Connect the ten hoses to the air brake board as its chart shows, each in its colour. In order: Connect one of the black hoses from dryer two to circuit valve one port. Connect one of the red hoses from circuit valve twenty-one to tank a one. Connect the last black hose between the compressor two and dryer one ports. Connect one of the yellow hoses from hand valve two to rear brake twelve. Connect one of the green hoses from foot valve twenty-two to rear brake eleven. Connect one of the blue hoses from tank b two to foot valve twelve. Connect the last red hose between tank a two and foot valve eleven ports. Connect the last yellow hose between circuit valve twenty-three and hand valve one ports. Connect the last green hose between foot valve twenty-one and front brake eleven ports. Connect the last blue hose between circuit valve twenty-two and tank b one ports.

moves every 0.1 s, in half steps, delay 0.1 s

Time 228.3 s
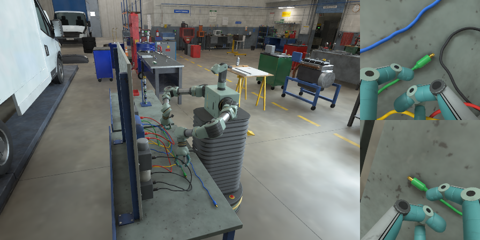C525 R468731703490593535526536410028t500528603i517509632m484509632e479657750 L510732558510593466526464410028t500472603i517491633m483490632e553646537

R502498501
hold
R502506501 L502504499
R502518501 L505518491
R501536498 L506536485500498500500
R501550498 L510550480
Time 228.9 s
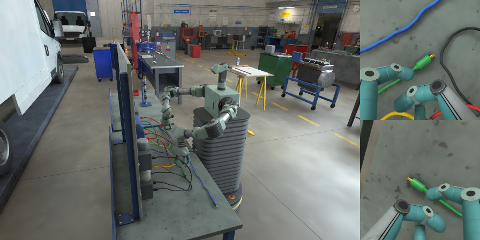C525 R468733703490593535526536410028t500528603i517509632m484509632e479657750 L511733557510593466526464410028t500472603i517491633m483490632e553646536

R501552498500498500500 L508552481
R500544500 L505542489
R502528501 L503528497
R501514502 L502512501
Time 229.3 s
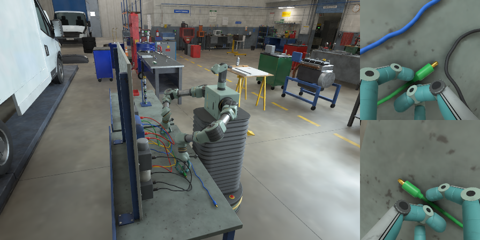C525 R468741702490593535527536411028t500528603i517509632m484509632e479663749 L512741554510593466527464410028t500472603i517491633m483490632e554651536

hold
hold
hold
hold
Li488506502m512507502
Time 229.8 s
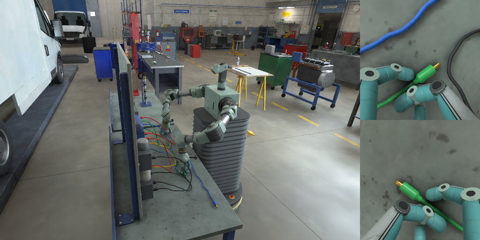C525 R468743703490593535527536411028t500528603i517509632m484509632e480664748 L512743554510593466527464410028t500472603i517491633m483490632e554653536

Li485508496m515509496
Li484509493m516509493
Li482510486m518510486
Li481507485m519507485
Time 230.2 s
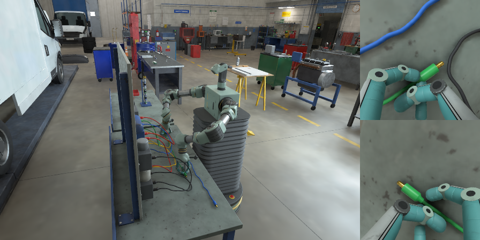C525 R468743703490593535527536411028t500528603i517509632m484509632e480664748 L512743554510593466527464410016t500472603i510498634m490498633e554653536

Li481504486m519504486
Li481501487
hold
hold
Ri488494502m512493502
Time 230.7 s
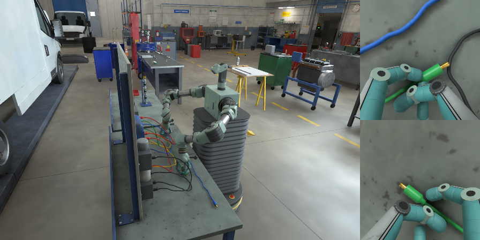C525 R468743703490593535527536411028t500528603i517509632m484509632e480664748 L512743554510593466527464410015t500472603i509501632m491502632e554653536

Ri485492496m515491496
Ri484491494m516491493
Ri482491488m518491486
Ri481493487m519493485
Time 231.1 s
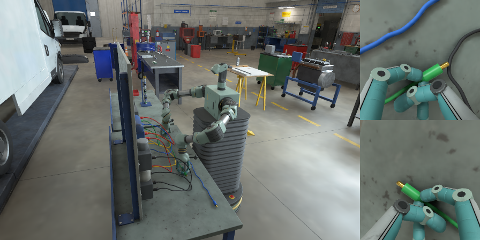C525 R468743702490593534527536411016t500528603i510503633m490502634e480664748 L512743554510593466527464410015t500472603i509501632m491501632e554653536

hold
Ri482497488m519496486
hold
R501498502
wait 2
R501488502 L502488501
R502474501 L503474503
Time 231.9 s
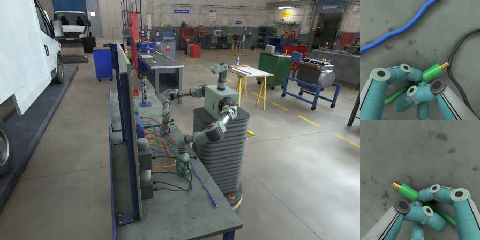C525 R468742702490593534527536411015t500528603i509500633m490500633e480664748 L512742554510593466526464410015t500472603i509501632m491501632e554653536

R506446500 L507446506
R515422500 L514422510
R531402501500498500500 L532400520500502500500
R545396503500494500500 L549388531500506500500
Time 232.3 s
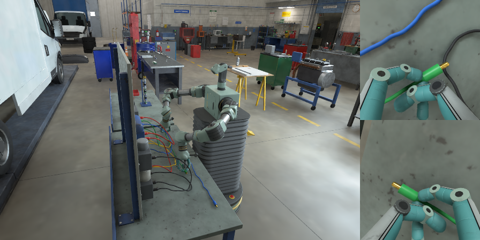C525 R468736702490593534527536411015t500528603i509500633m491500633e479660749 L512736555510593466527464410015t500472603i509501632m491501632e555649536

R538396499500482500500 L551380546500518500500e523426494
R517402491498470499500e494428500 L537374559500532500500
R483406474498456499500 L504370570500546500500
R455410462499446498500 L473366577501556498500
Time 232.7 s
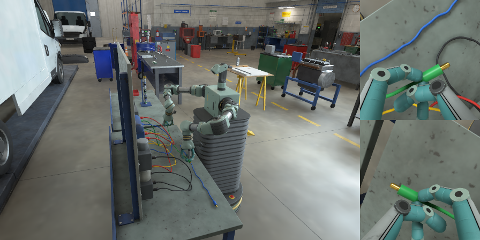C525 R474720701487593533534536413015t500528603i509500633m491499633e478650751 L519718561507594465520465408015t500472603i509501632m491501632e560638534

R440412451499438498500 L442370581501562498500
R435414445499436498500 L425376582501564498500
R436412443498436499500 L410384584502564499500
R438412442498436499500 L402390583502564499500
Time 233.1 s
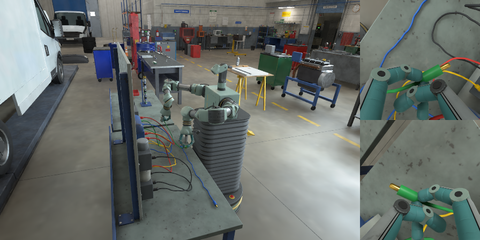C525 R465706694479594527560534428015t500528603i509499633m491499633e478637748 L512697573496594465489465407015t500472603i509501632m491501632e554624539

R441412441498436499500 L394398583502562499500
R441414441498436499500 L389402584502562499500
R442416441498436499500 L386408583502562501500
R442414441498436499500 L383410584502564501500
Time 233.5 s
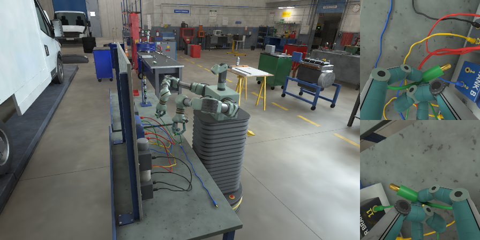C525 R455693684472594517582533453015t500528603i509499633m491499633e478628744 L495681587485594470457466416015t500472603i509501632m491501632e545612549

R444414442498436499500 L381414584502564501500
R446414442500434500500 L379416583502564499500
R446414442500434500500 L376424580502564499500
R444414442500434500500 L373430577502562501500
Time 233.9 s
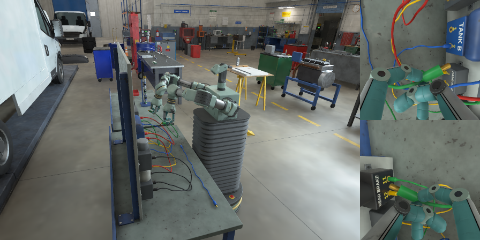C525 R445679674469595505593532484015t500528603i509499633m491499633e479620740 L475667600477595478431468436015t500472603i509501632m491501632e536606561

R439420444501440498500 L370448564502558501500
R436430448501448498500 L374466550502552501500
R442448458500460500500 L395484529500540500500
R455464468500474500500 L423498513499528502500
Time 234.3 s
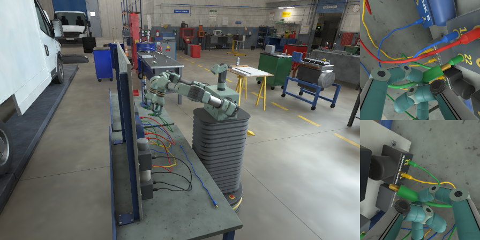C525 R435667665470595495594531517015t500528603i509499633m491499633e480615733 L454658612472595487413469461015t500472603i509501632m491501632e526604576

R474480482499486502500 L458500502499514502500
hold
L498498499
hold
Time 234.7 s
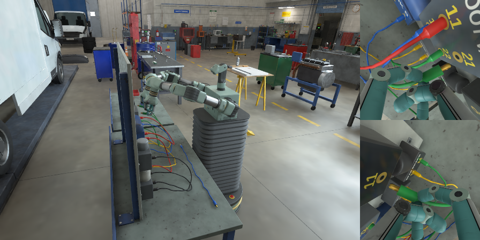C525 R429663661471595491591531527015t500528603i509499633m491499633e480614728 L443658614471595491409469472015t500472603i509501632m491501632e521607582

R502498501
hold
hold
hold
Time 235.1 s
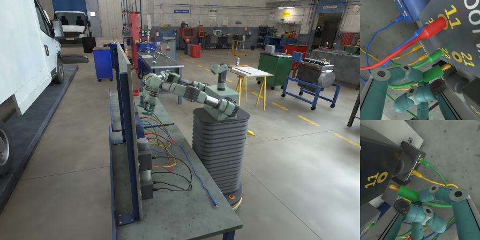C525 R429662661470595491591531527015t500528603i509499633m491499633e480614728 L443658614470595491409469472015t500472603i509501632m491501632e521607582

R504496499 L505498497
hold
hold
hold
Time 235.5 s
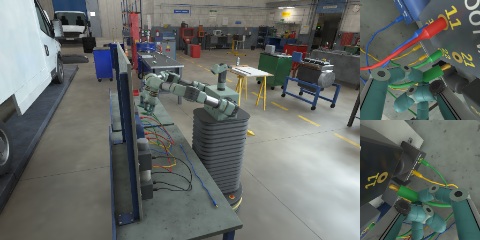C525 R429662661470595491591531527015t500528603i509499633m491499633e480614728 L443658613470595491409469472015t500472603i509501632m491501632e521607582

R502498499
hold
hold
hold
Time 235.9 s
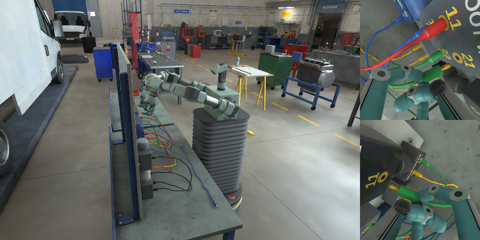C525 R429662661470595491591531527015t500528603i509499633m491499633e480614728 L443658613470595491409469472015t500472603i509501632m491501632e521607582

hold
hold
hold
hold
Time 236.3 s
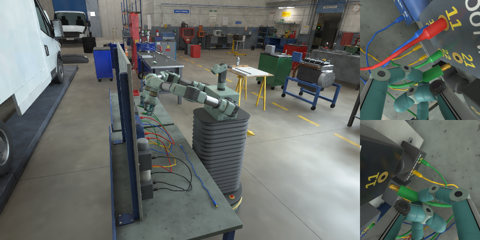C525 R429663661470595491591531527015t500528603i509499633m491499633e479614728 L443658613470595491409469472015t500472603i509501632m491501632e521607582

hold
hold
hold
R488508492 L485508502
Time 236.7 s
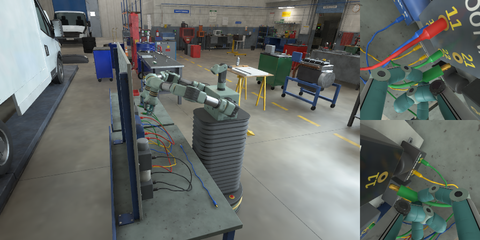C525 R429663661470595491591531527015t500528603i509499633m491499633e479614728 L443658613470595491409469472015t500472603i509501632m491501632e521607582

R474518484 L468518503
R468522480 L462522503
R474518482 L466518500
R483508489 L480508498
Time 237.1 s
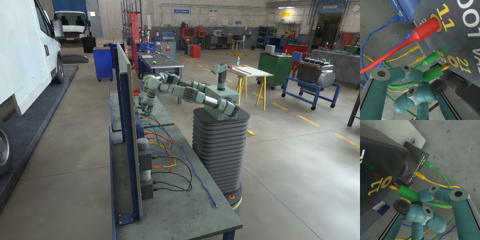C525 R425665658470595491591531527015t500528603i509499633m491499633e479616725 L439661614471595491409469472015t500472603i509501632m491501632e519609585

R490500493 L489500497
hold
hold
L498498499
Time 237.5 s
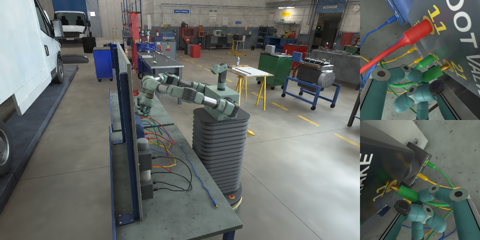C525 R423666657470595491591531527015t500528603i509500633m491499633e478617722 L436662613470595491409469472015t500472603i509501632m491501632e517611587

hold
hold
hold
hold
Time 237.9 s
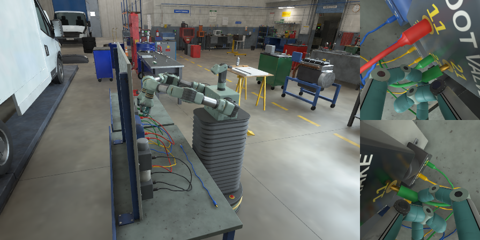C525 R423666657470595491591531527015t500528603i509500633m491499633e478617722 L436662614471595491409469472015t500472603i509500632m491501632e517611587

hold
hold
hold
hold
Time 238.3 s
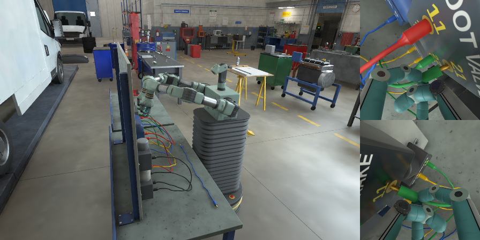C525 R423666657470595491591531527015t500528603i509500633m491499633e478617722 L436662614471595491409469472015t500472603i509500632m491501632e517611588

hold
hold
hold
hold
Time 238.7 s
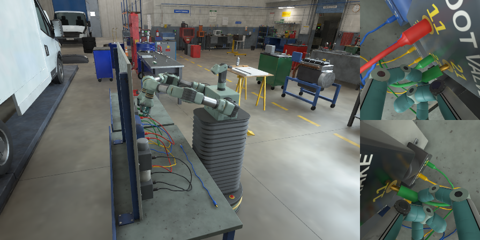C525 R423666657470595491591531527015t500528603i509500633m491499633e478617722 L436662614471595491409469472015t500472603i509500632m491501632e517611588

L501494498499500502500
R502488501498500508500 L502488499498500508500
R502482501495500517500 L503482497495500517500
R499472502492500527500 L502474494492500527500
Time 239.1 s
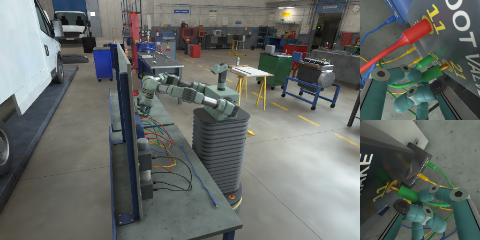C525 R423666657469595491591532527015t500528603i509500633m491499633e478617722 L436661614469595490410468472015t500472603i509500633m491501632e517611587

R494468500490500533500 L498468493490500533500
R484470497490500528500 L486472490491500529500
R471478491492500521500 L473478486494500521500
R459486490 L460488482
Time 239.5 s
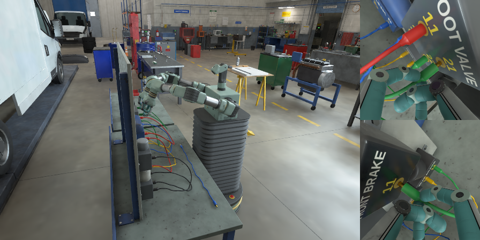C525 R422662657455588487585547526017t500528603i509503635m490503635e479617728 L436658613456588486415453474017t500472603i510496635m490497634e520609582

R452496488498500506500 L452496479
R455494489 L456496479
R459492490 L461494478499500504500
R463492491 L465492479
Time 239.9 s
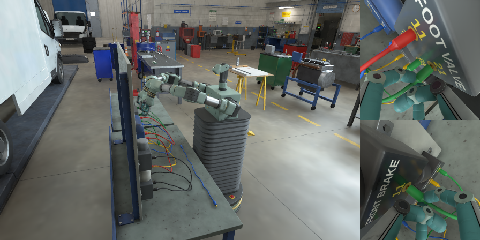C525 R419661656454587486584548525022t500528603i510510636m490510636e478618726 L432657612454587486417451474021t500472603i510490636m490491635e519610584

R467492492 L470494481
hold
hold
hold
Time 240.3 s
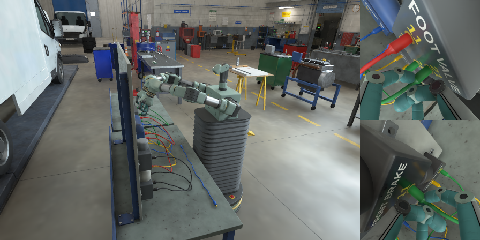C525 R418661656454588486584548525023t500528603i510511636m490511636e478618724 L431656612453587486416451474023t500472603i510488636m490489635e518611585

hold
hold
hold
hold
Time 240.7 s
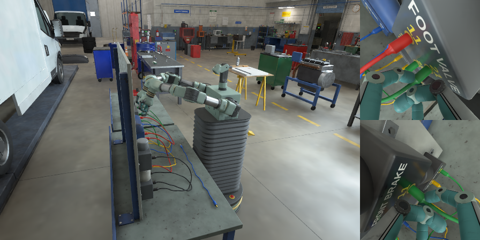C525 R418661656454587486584548525023t500528603i510511636m490511636e478618724 L431656611453587486416451474023t500472603i510488636m490489635e518611585

hold
R484498497 L486500490
R496502501 L498504493
R509506505 L509508498
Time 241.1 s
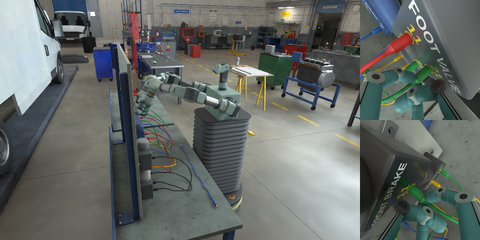C525 R418661656453587486584549525022t500528603i510510636m490510636e478618724 L431656612453587486417451474022t500472603i510489636m490489635e518610585

R519508508 L520508502
R521504508 L522506502
R519502506 L520502502
R515498505 L516498503
